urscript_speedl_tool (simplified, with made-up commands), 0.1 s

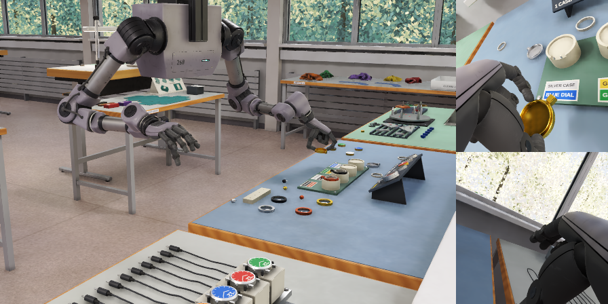R -122 373 1448, 53 78 -32, 47 -59 -66, 96, tips 15 -12 123, 26 105 124, 5 106 125, -16 106 122, -40 102 103. L 380 501 2019, 0 100 1, -99 0 -13, 28, tips 15 -18 109, 24 -76 110, 5 -45 63, -12 -42 56, -28 -39 51. Base. Camera 563, 0 24 97, 100 -1 0

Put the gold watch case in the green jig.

right: speedl(in_tool([0.000, 0.000, 0.000, 0.00, 0.00, 0.00]), a=5)
right: rq_move(0)
right: set_thumb([0.000, 0.000, 0.000])
right: set_index([0.000, 0.000, 0.000])
right: set_middle([0.000, 0.000, 0.000])
right: set_ring([0.000, 0.000, 0.000])
right: set_little([0.000, 0.000, 0.000])
left: speedl(in_tool([0.088, -0.046, 0.003, -0.01, 0.02, 1.38]), a=5)
left: rq_move(221)
left: set_thumb([0.000, 0.000, 0.000])
left: set_index([0.000, 0.000, 0.000])
left: set_middle([0.000, 0.000, 0.000])
left: set_ring([0.000, 0.000, 0.000])
left: set_little([0.000, 0.000, 0.000])
set_base([0.000, 0.000, 0.00])
